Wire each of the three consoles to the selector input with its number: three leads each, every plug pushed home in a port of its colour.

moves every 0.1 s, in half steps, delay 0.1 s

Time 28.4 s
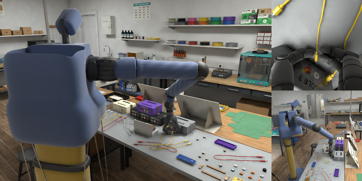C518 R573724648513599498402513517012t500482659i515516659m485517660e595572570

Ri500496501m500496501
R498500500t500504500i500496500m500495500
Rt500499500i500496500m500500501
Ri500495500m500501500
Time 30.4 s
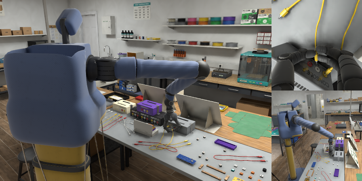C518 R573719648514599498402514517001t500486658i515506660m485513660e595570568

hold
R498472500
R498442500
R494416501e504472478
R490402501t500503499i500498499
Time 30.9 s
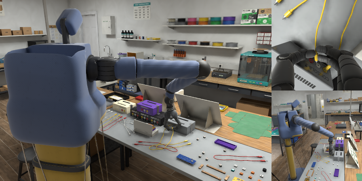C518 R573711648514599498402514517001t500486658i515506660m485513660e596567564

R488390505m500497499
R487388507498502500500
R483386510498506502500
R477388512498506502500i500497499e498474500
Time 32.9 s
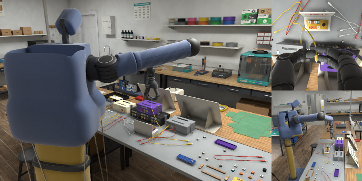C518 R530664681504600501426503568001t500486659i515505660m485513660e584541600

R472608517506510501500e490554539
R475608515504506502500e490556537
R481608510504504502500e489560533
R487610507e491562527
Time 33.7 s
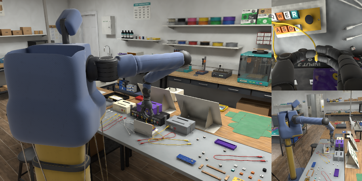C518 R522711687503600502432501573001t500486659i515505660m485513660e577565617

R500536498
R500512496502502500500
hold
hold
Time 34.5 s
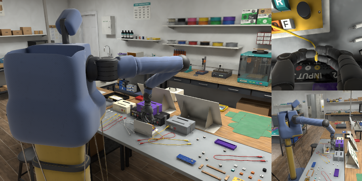C518 R524718688500600500432500574001t500486659i515505660m485513660e577568618

R505496508
R505496506
R502496504
R502496504
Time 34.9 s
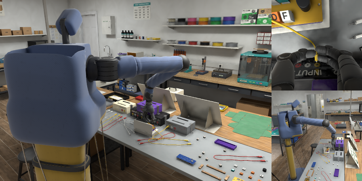C518 R526718690499600499432500574001t500486659i515505660m485513660e577568618

R503496506
hold
hold
R498498498
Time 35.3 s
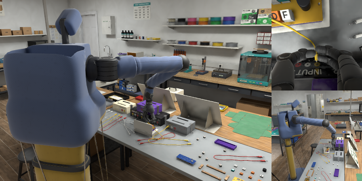C518 R526718690499600499432500574001t500486659i515505660m485513660e577569618

R493496495
R491496491
R489496489
hold
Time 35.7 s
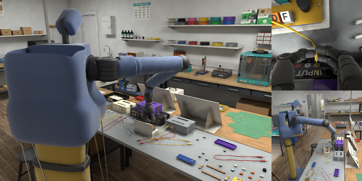C518 R525718689499600499432500574001t500486659i515505660m485513660e577569618

R496496496
hold
hold
R498500500505502493500
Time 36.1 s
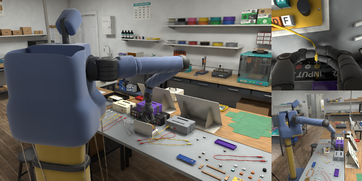C518 R524718689499600499432500574001t500486659i515505660m485513660e577569617

R500500502511504489500
R500498502
R500496502
R502496504
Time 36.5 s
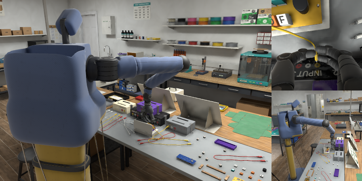C518 R525718690504600504434500575001t500486659i515505660m485513660e577569617

R503498506
R503498506
R502496504
R502496502
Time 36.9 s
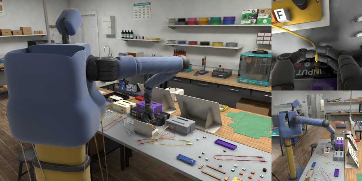C518 R526718691504600504433500575001t500486659i515505660m485513660e577569618

hold
hold
R500496500t500508496i500495497m500493497
R500494502t500513492i500491494m500489494
R502494504t500517489i500488492m500485492
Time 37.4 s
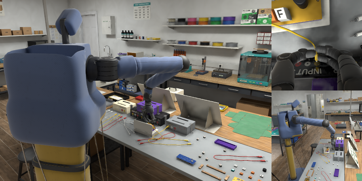C518 R526718691504600504433500575000t500486659i515504659m485513660e577569618

R504496504t500517489
R507496505i500488493
R507496507
R509496509t500517489m500484492
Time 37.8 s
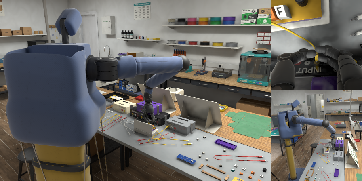C518 R527718692504600504433500575000t500487659i515504659m485513661e577569618

R511496511m500484491
R509496511i500488492
hold
R502498502
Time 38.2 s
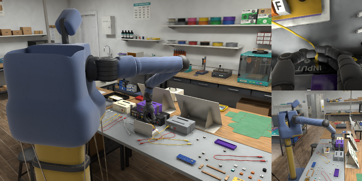C518 R528718693504600504433500574000t500488659i515503659m485513661e577569618

R500498500
R498496498e498498502
R498496496e498498502
Re500502500
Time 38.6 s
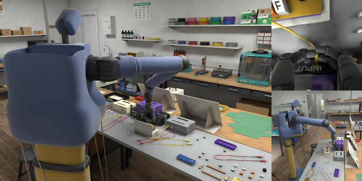C518 R528718693504600504433500575000t500488659i515503659m485513661e577568618

hold
hold
hold
hold
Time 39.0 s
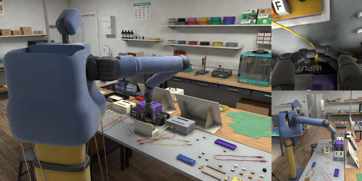C518 R528718693504600504433500575000t500488659i515504659m485513661e577569618

Rt500512492i500494495m500488493
Rt500501497i500505499m500497497
Rt500494499i500513500m500504499
Rt500493500i500514501m500504499
Rt500493501m500504500
Rt500497501i500505501m500503500
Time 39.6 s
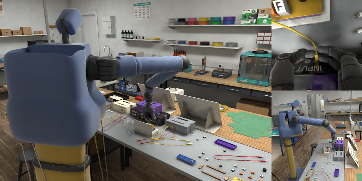C518 R528718692504600504433500575011t500482658i515515660m485516660e577569618

Ri500501500m500503500
R496494498m500502500
R491482493
R486468485m500499500
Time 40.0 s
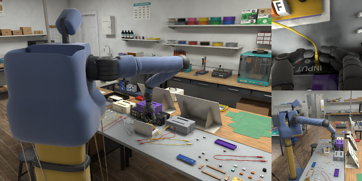C518 R527717692504600504434500575016t500480659i515518660m485519660e577568617

R473458471498500502500
R462458458494500505500e509480487
R462464460493500507500m500499500
R469472469
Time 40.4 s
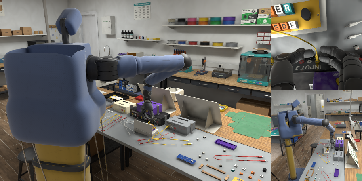C518 R522709686502600502433500575015t500480659i515518660m485518660e579564614

R482484482496500502500
R493494493
hold
hold
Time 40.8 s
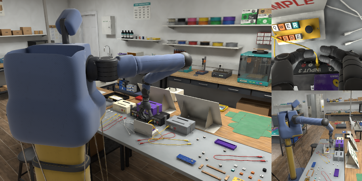C518 R519707682500600500433500575015t500480659i515518660m485518660e580563613

R484486504500514500500
R469478509500532500500
R455482517500554500500e485504528
R446492520500572500500e480510536
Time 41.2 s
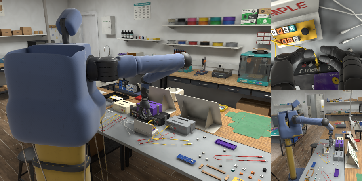C518 R515704684500600500447500585015t500480659i515518660m485518660e578563617

R442498522500580500500
R444502520500582500500
R444508520500582500500e474532537
R446516520500578500500e472528539
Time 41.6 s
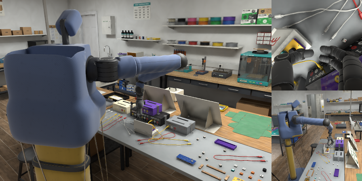C518 R503704689500600500506500600015t500480659i515518660m485518660e572569626

R453524517500560500500
R467530509500536500500
R482516506502518500500
hold
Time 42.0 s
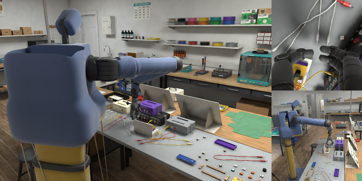C518 R494710693500600499543501590015t500480659i515518660m485518660e567574632

hold
hold
hold
hold
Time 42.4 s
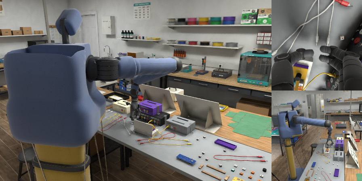C518 R494710692500600500544500590015t500480659i515518660m485518660e567574632

hold
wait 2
R492508517504500498500
R485520534510502495500
R481528546512502495500
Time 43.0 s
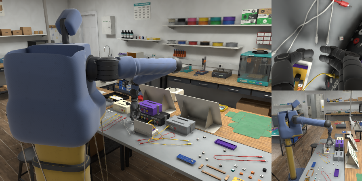C518 R493712695501600502544498590015t500480659i515518660m485518660e565576634

R479532550513502493500e471522531
R482534542513502493500e473524527
R485532532512502495500e480524518
R494528517e487524509
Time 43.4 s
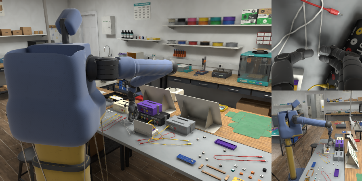C518 R490720706506599510546488588015t500480659i515518660m485518660e559581640

R496522502e494518503
R500518498
hold
hold
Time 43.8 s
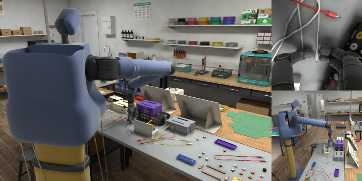C518 R489722707506599510546488588014t500482657i515518660m485518660e558582641

Rt500499502
hold
hold
Rt500499503
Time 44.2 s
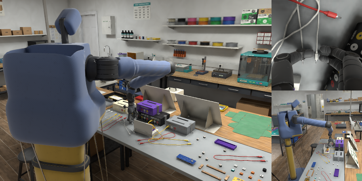C518 R489722707505599510546489588014t500481657i515518660m485518660e558582641

hold
R504512496
R505504493
R507498491t500497503
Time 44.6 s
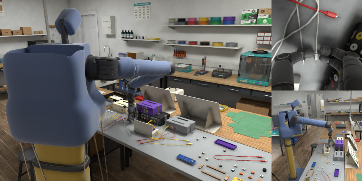C518 R489722708505599510546489588013t500482658i515518660m485518660e558582641

Rt500497503
Rt500505500i500495500m500495500
hold
Rt500506499i500495500m500495500
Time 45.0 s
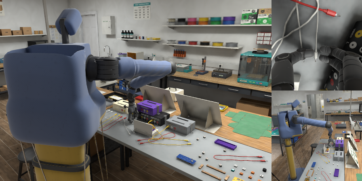C518 R490722707506599511546487588010t500484659i515516660m485516660e559581640

Rt500504500i500495500m500495500
Rt500503500i500495500m500495500
Rt500503500i500495500m500495500
R500498496t500499500i500499500m500499500
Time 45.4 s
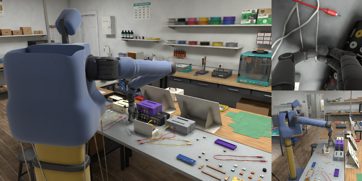C518 R490722707506599512546487588000t500490658i515510660m485510660e559582640

R498492496t500501499i500498499m500498499
R498486496t500502499i500498499m500498499
R498480498
R498478498
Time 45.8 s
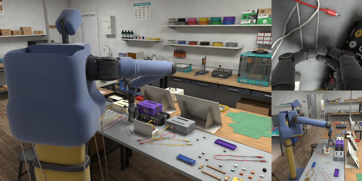C518 R490720707506599512546486588000t500491657i515508659m485508659e560580640

R498478498
R498480498m500499500
Rt500501500
hold
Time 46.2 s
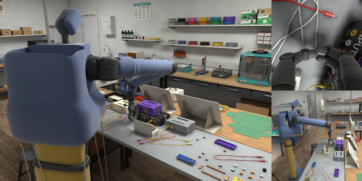C518 R490716707506599512546486588000t500492657i515507659m485507659e560579639

Ri500499500
hold
R501488492498500500500
R510470477494500503500t500496500i500503500m500503500e517482484
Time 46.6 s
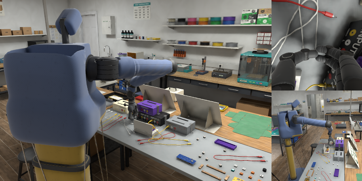C518 R490716706506599512546487588000t500492657i515507659m485507659e561578639

R520460464489500507500t500491501i500508500m500508500e525474473
R529472453483500510500t500489502i500510501m500510501e531484465
R528488455483500508500t500492501m500508501e523496472
R514496475e509500489
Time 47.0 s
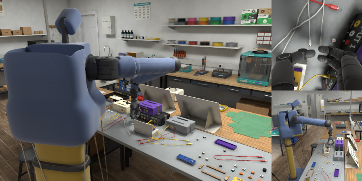C518 R496710697501600502546498589011t500482659i515516660m485516660e567574632

Ri500502500
R496498500498500500500
R498498498
hold
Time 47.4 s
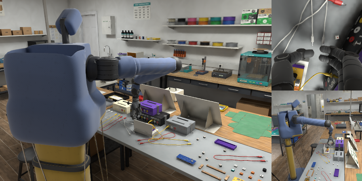C518 R496711697500600500546500589014t500481658i515518660m485517660e567574632

hold
hold
hold
R498496498
hold
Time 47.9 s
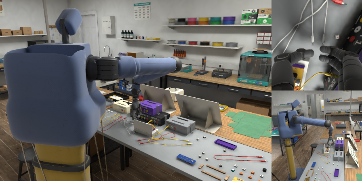C518 R497710696500600500546500589014t500481658i515518660m485517660e567574632

hold
R498498496
R498496496
R500478498
R500452502
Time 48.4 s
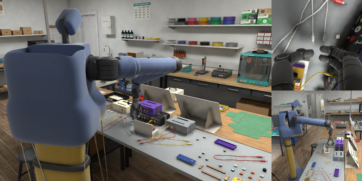C518 R497709696500600500546500589014t500481658i515518660m485517660e567573631

R504424504500496500500e513462487
R513402507500490500500e515446484
R524392516500478500500e514436482
R534394523500464500500
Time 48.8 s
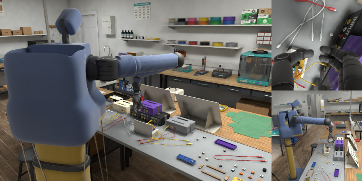C518 R500690698500600501538500592014t500481658i515518660m485517660e571562628

R547402531498446498500
R556416535498432498500
R560428538500426500500e506452483
R560444536500424498500e501456490
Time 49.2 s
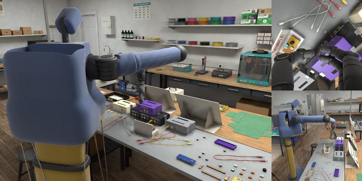C518 R512671706499600500491499600014t500481658i515518660m485517660e573550623

R556454535500422498500e496466498
R554462535500422498500
R556470535500422498500
R556480535500424498500e493482507
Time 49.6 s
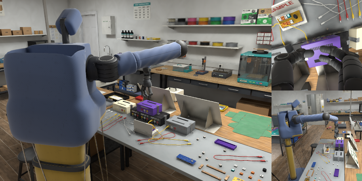C518 R525663714500600500436500577014t500481658i515518660m485517660e573543622

R556482537502424498500e491482509
R556488535502422498500e489484511
R556494533500422498500e487490515
R556498533500424498500e484490520
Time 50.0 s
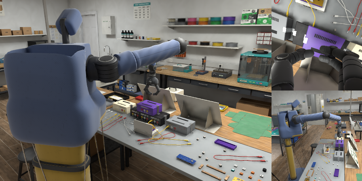C518 R538661722500600500404500528014t500481658i515518660m485517660e570539624

R556506535502422498500e482494524
R558512536502420500500e479496528
R562520538502420498500
R562534538502420498500
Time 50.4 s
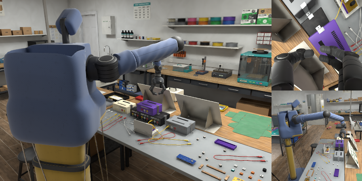C518 R552665731499600499405499469014t500481658i515518660m485517660e566537630

R560550536502424498500
R554570533502440498500e482568538
R543580524502460498500e493596527
R525574512502480498500e496592519
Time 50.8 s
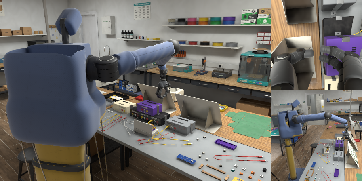C518 R564680738499600499429499430014t500481658i515518660m485517660e562548637

R508550501e501566508
R498522496
hold
hold
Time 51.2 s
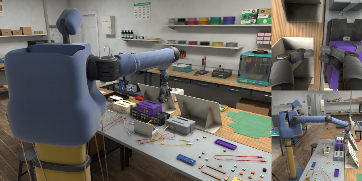C518 R566687739500600500431500428014t500481658i515518660m485517660e563556638

hold
hold
hold
R498498500
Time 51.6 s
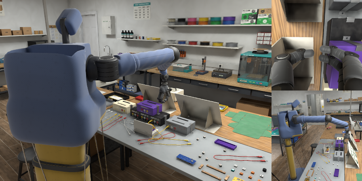C518 R566687739500600500430500428014t500481658i515518660m485517660e563556638

hold
hold
R485474491
R470452485500502500500
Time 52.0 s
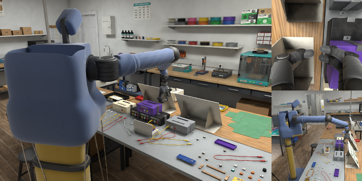C518 R564686739500600500430500428014t500481658i515518660m485517660e563555637

R443444472500506500500
R417452458500510500500
R401462452500512500500
R394474448498514502500e509490487
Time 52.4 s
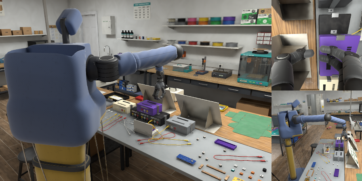C518 R549675731501600501426501433014t500481658i515518660m485517660e568549630

R392486451498516502500e503494494
R392492451498516502500
R392500447498516502500
R392504447498516502500
